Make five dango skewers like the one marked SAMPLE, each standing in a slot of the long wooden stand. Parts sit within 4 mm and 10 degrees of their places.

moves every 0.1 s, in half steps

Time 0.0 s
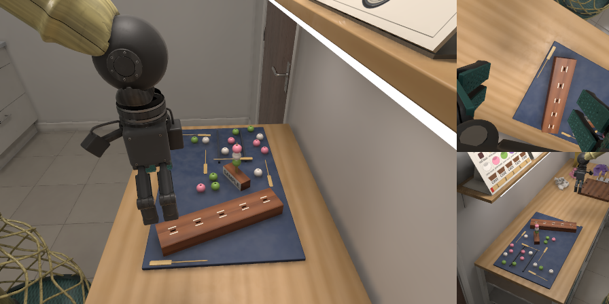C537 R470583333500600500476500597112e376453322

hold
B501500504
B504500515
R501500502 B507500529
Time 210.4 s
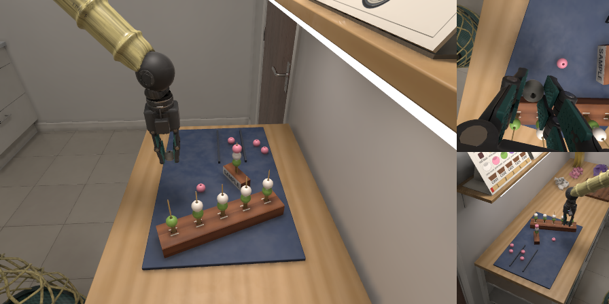C537 R458612400500600502599500515026e368477415

R515464397
R514468400
R514470404
R512476414
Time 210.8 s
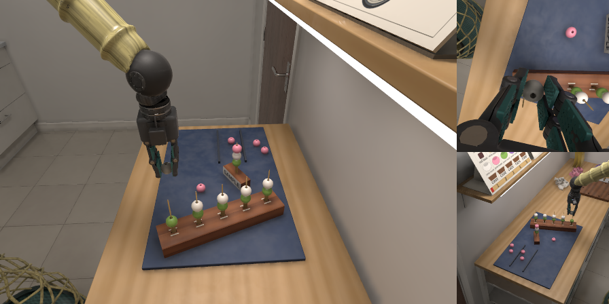C537 R461605378500600502599500515026e372472403

R511482426
R509490440e519498484
R507498454e519506506
R505504473e517512521
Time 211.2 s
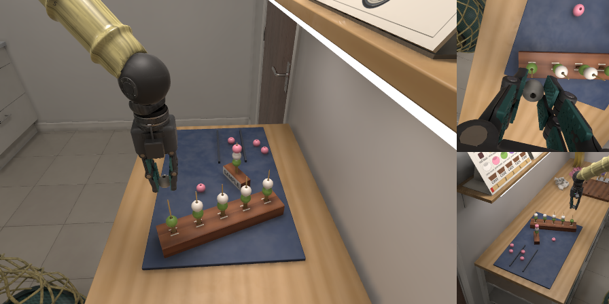C537 R464603362500600502599500515026e377471398

R503506488e513512523
R502504495e508508516
Re503504505
hold
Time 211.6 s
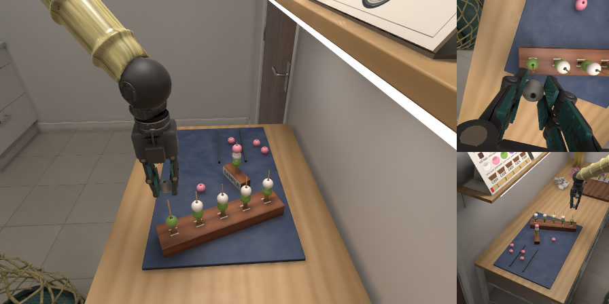C537 R464604360500600501599500515026e379472401

hold
R496508506
R494520512497500499500
R494536512
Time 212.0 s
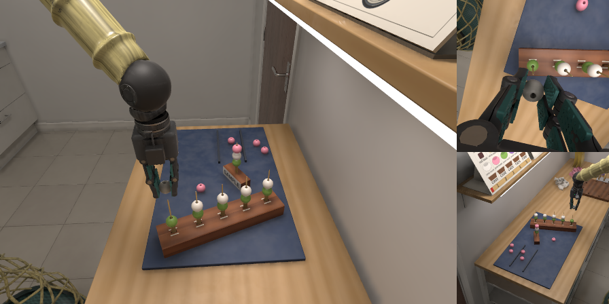C537 R464606361500600500599500515026e379473402

R494544510
R497538504
R500528500
R498528501
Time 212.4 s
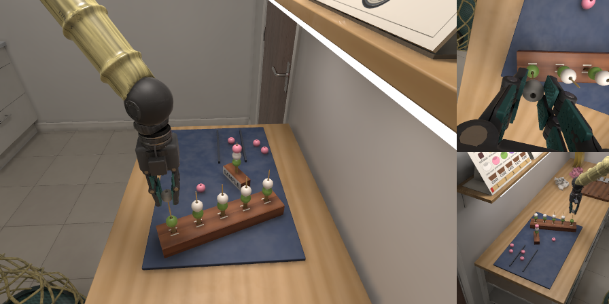C537 R463614362500600500599500515026e384475402

R498536501
R498552501
R499564498
R499554498
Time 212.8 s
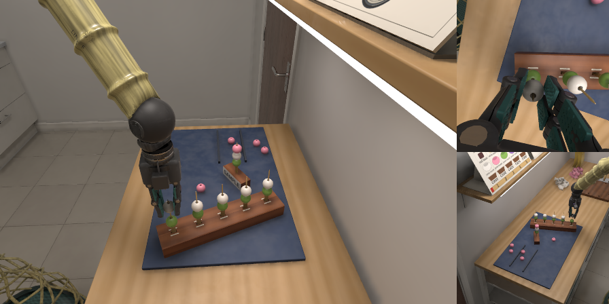C537 R463625362500600500599500515026e393477399

R498534501
R498512501
hold
hold
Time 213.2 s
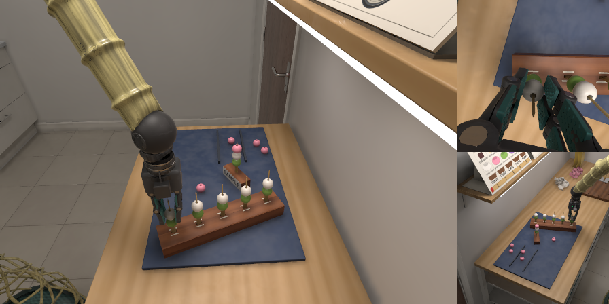C537 R463630363500600500599500515026e397478398

hold
R499500498500500500518
hold
hold
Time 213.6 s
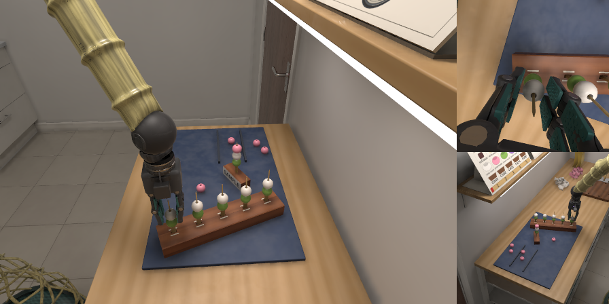C537 R463630362500600500599500515044e397478397

hold
R498496501
R498484501
R498468501
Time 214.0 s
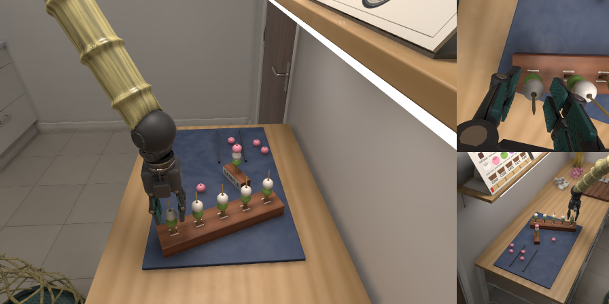C537 R463629362500600500599500515044e396477398

R498442501
R500424504
R504428518
R509448533
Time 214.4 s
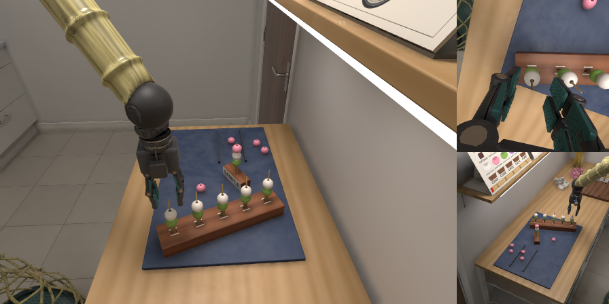C537 R463614364501600500599499515044e384475402

R519480562
R527508587
R527528598
R527542596
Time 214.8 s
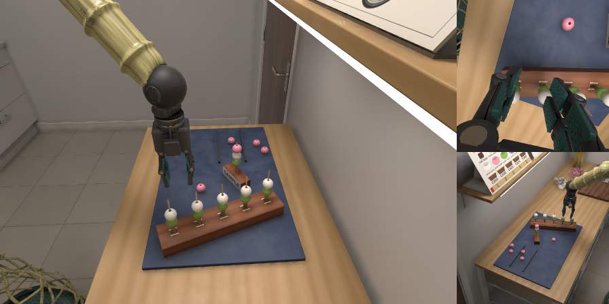C537 R468614381500600499599500515044e382479413

R527554592
R524564586502500499505e535540545
R521568581e538542542
R520570573e539542534
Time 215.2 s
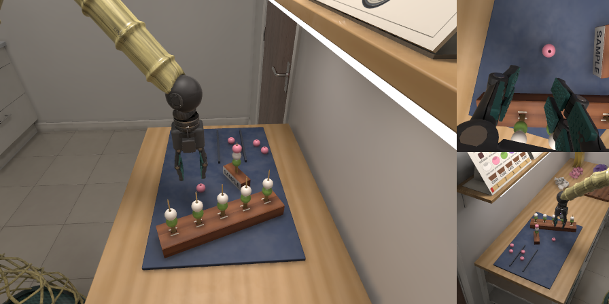C537 R474627400500600499599500515049e388488424

R515568557502500499497e539538526
R511562541e537532517
R507552528e534526510
R505542515e530520503
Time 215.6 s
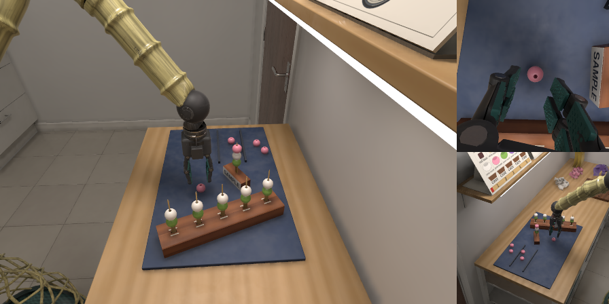C537 R477641410500600499599500515046e396496429

R501530506e523512498
R499518503e514506497
Re508502498
hold
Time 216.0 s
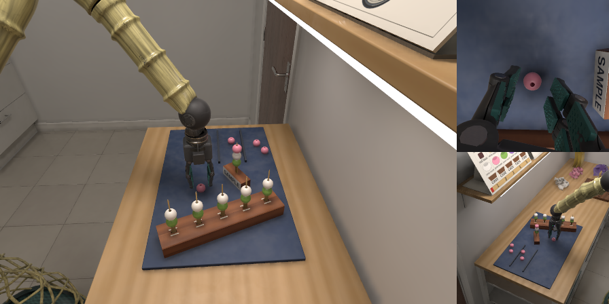C537 R477645411500600499599500515046e399498429

hold
hold
R500508500
R497518499503500501500
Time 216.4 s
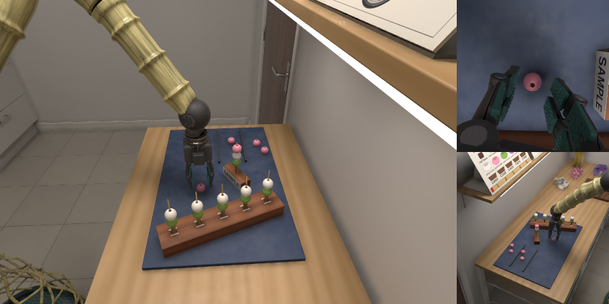C537 R477647411500600500599500515046e399498429

R497530499
R500536500
R498528501
R498516501
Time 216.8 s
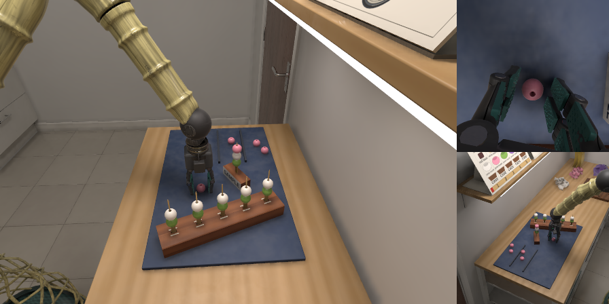C537 R477653411500600500599500515046e405501428

hold
hold
R500500500500500500475
R500500500
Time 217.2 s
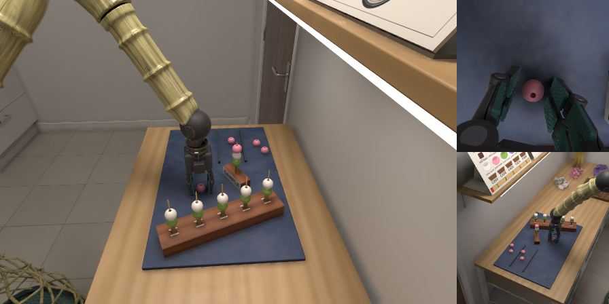C537 R477654410500600500599500515040e406501428

hold
hold
hold
hold
R497486499500500500494
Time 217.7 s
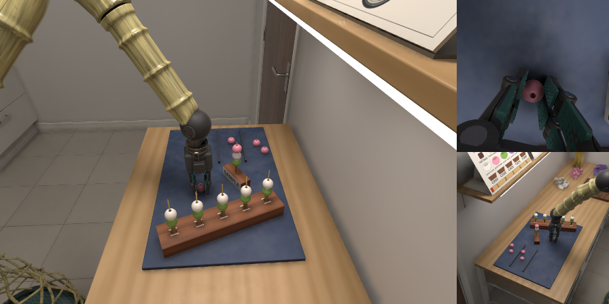C537 R477654410500600501599500515026e406501428

R497468493
R492446475e467474492
R487430455
R483420442
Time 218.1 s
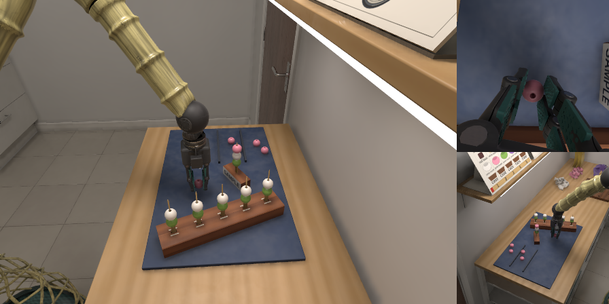C537 R475643405500600501599500515026e399495425

R482420431
R479420426
R479422424
R479424424
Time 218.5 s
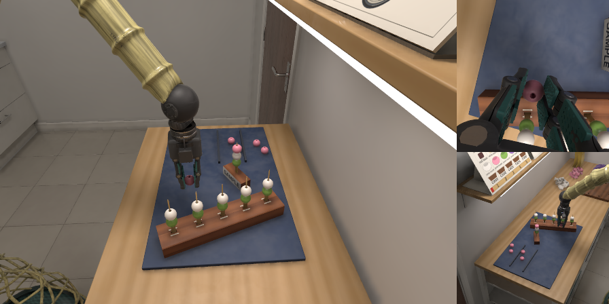C537 R471626390500600501599500515026e390484415

R480426423
R480430423
R481436425
R483444433
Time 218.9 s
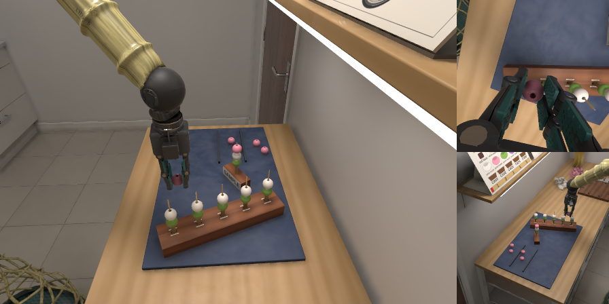C537 R467611373500600502599500515025e382476407

R483454442
R485466452e484490490
R490478461
R494492474
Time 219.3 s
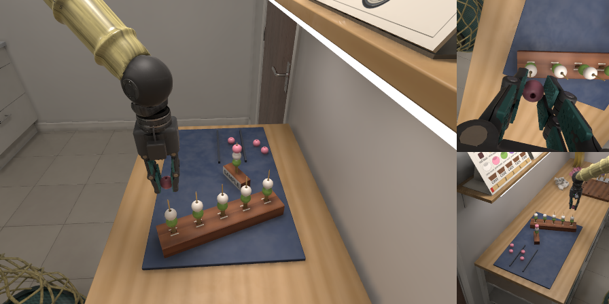C537 R464604363500600501599500515025e378473402

R497502486
R499504494
hold
hold
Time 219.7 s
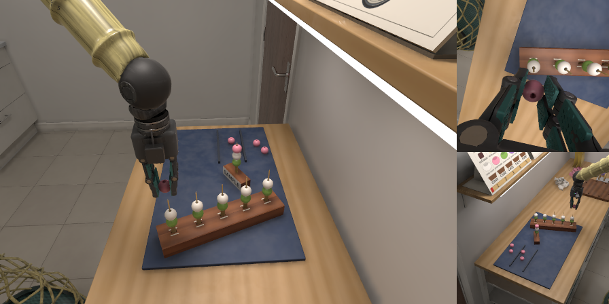C537 R464604360499600501599500515025e379473402

hold
R498506505
R495516509499500498500
R496530511
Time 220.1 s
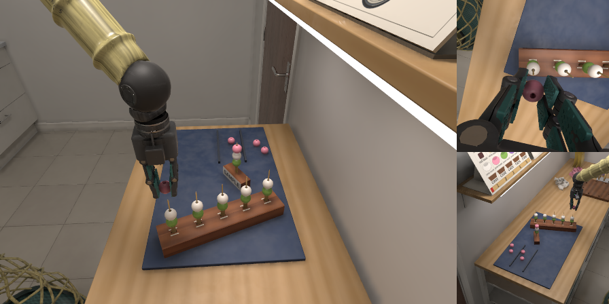C537 R464605361500600500599500515025e379473402

R496538511
R498536505
R498528501
R498522501
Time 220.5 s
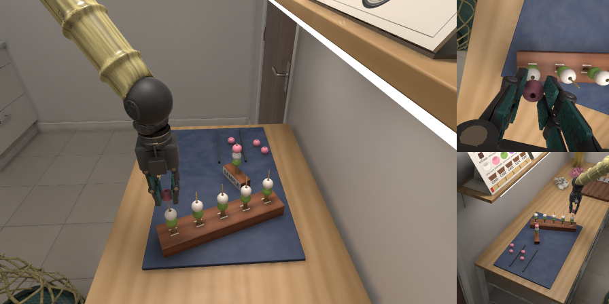C537 R463614363500600500599500515026e384474402

R498522501
R498530501
R497538499
R497534499
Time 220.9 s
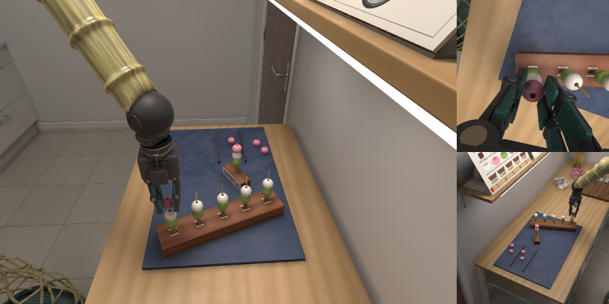C537 R463621363500600500599500515025e389475400

R500524500
R498510501
R498502501
hold
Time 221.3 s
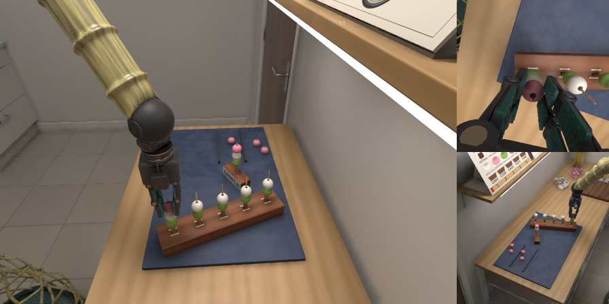C537 R463623363500600500599500515026e392476399

hold
R500500500498500501518
hold
hold
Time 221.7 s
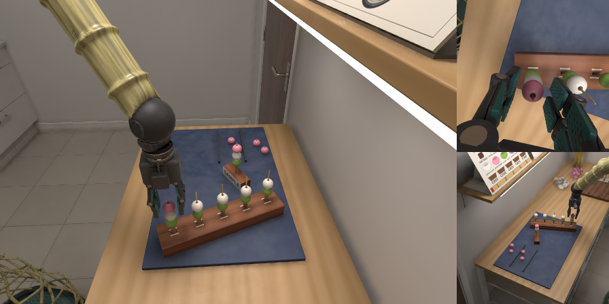C537 R463623363500600499599500515044e392476400

hold
R497496499
R498484501
R499470503
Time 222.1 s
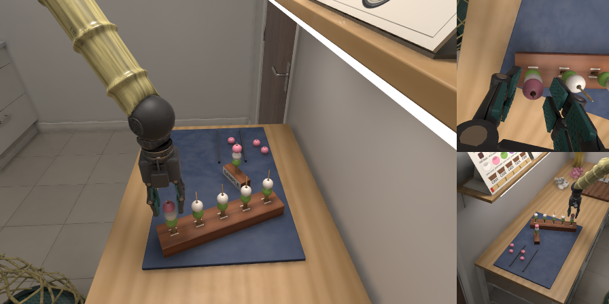C537 R463621363500600500599500515044e390476401

R501456506
R506448517
R515456544
R524472573
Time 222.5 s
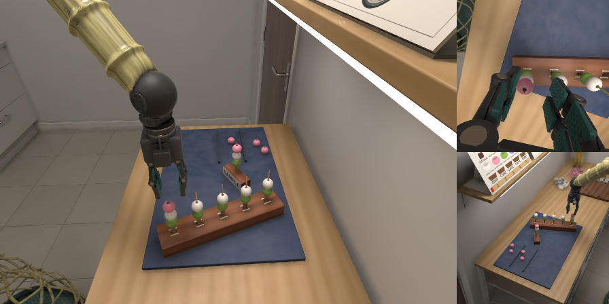C537 R465611369500600500599500515044e382475405

R530490594500502500500
R534502601
R534510601502502499500
R534514601502502499500e504536554
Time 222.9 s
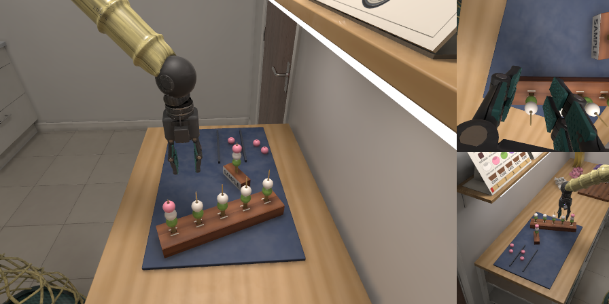C537 R473612391500600499599500514044e380481417

R534518601502502499500
R534522601502502499500
R535524599502502499500
R534526597502502499500
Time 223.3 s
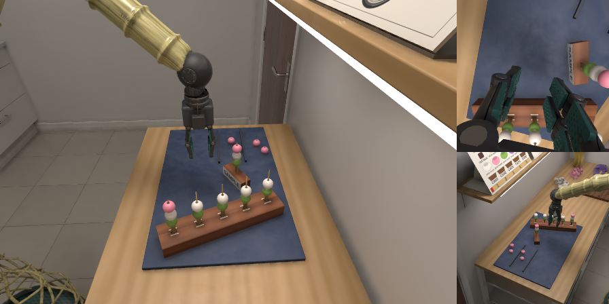C537 R479616410500600499599500512044e382490429

R533528600502502499500
R533530600502502499500e516548546
R533530600502502499500e516552546
R534532597502502499505e517550540
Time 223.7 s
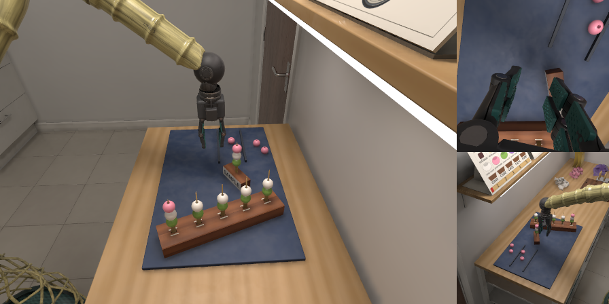C537 R487623435500600499599500511044e384501440

R534534597502502499500e520550537
R533534595502504499500e522552536
R533536595502504499497e524556535
R533538595e526558534
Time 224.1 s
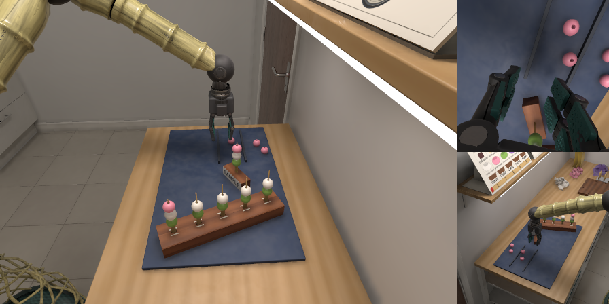C537 R494631456499600498600501508046e389513448

R531540592e526558530
R530538585502502499500e527556527
R526536572e524550522
R523532560e521544516
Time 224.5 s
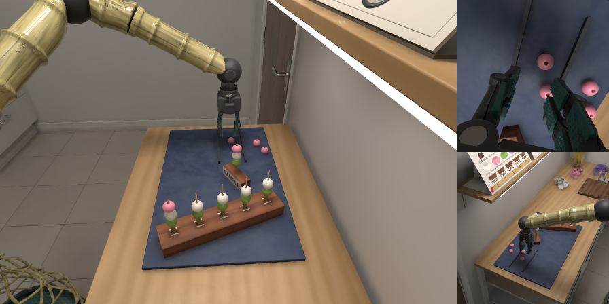C537 R500639473499600498600501507046e394526455

R516530546
R512526534
R507518519
R503512507
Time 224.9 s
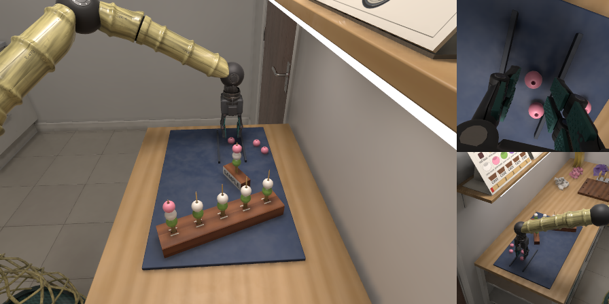C537 R502645480500600499600501507046e397533457

R501506502
hold
hold
hold
R497506499502500499500
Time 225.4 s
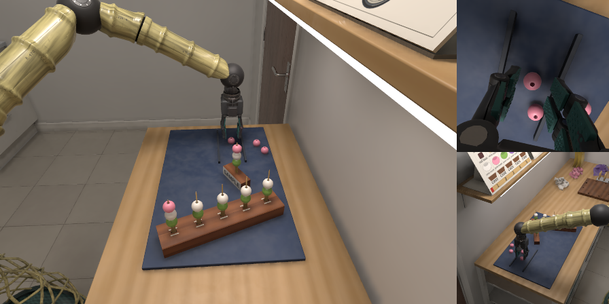C537 R502645480500600499600500507046e398533457

R497516499502502499500
R498528501
R498536501
R499530498
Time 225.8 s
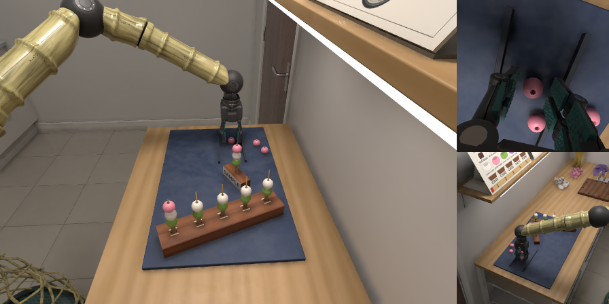C537 R502652480500600500600500507046e399536458

R499516498
R498504501502500499500
hold
hold
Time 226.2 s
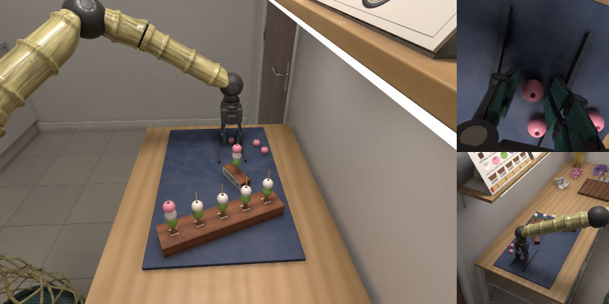C537 R502653480500600500600500506046e400537458

R499498498500500500475
hold
hold
hold
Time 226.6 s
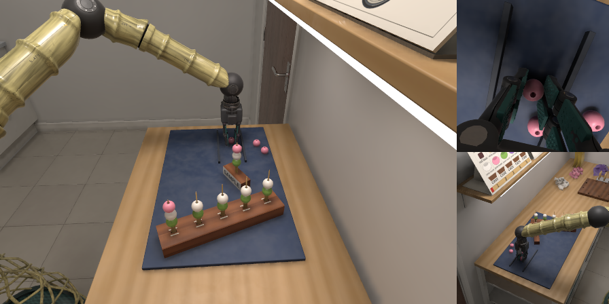C537 R502653480500600500600500506025e400536458

hold
hold
R498486501500500500495
R498468496
R496442482e483468493
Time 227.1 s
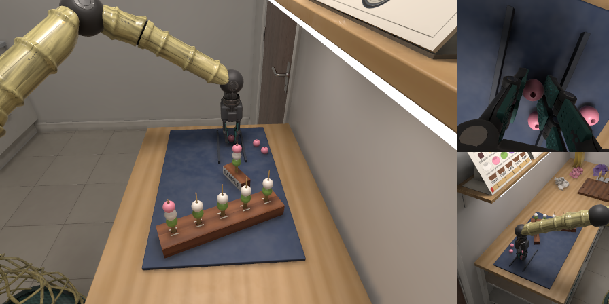C537 R502649479500600500600500506025e399535457

R491426462e475452485
R485420443e475438476
R484426426e477436471
R483434415
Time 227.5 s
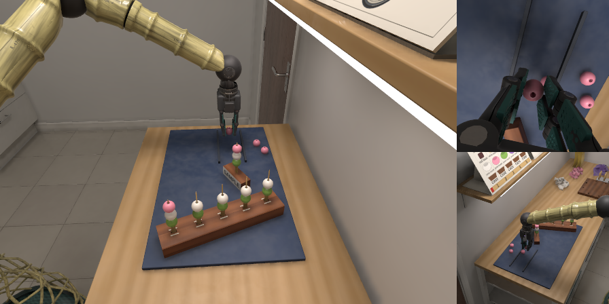C537 R499633466501600501600499506025e394522452

R480442409
R480446408
R479450406e482448467
R479454401e483452466
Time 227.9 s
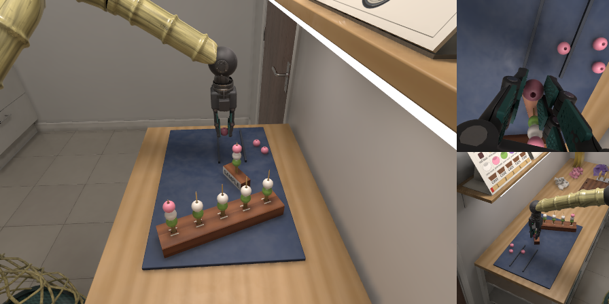C537 R496622448501600501600499506025e389508444

R479458401e486452462
R480458399e488454461
R480460399
R480464399
